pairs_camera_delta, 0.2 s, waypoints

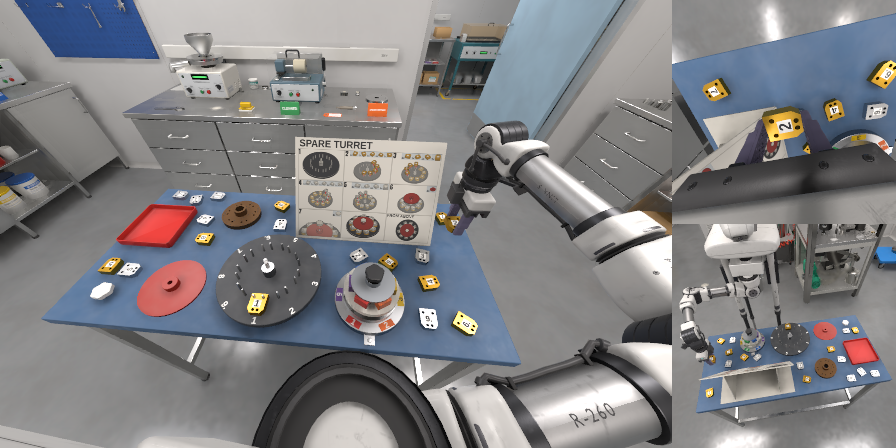R 309 -3 588, 0 69 72, -4 72 -69, 46. Base. Head 8 46. Camera 554, 0 -69 -72

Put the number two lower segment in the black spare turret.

position x=-64 y=-8 z=-42 rotation rx=-0.6 ry=-4.2 rz=-4.0 grip=-10 | base forward=+0 left=+0 turn_left=+0.0
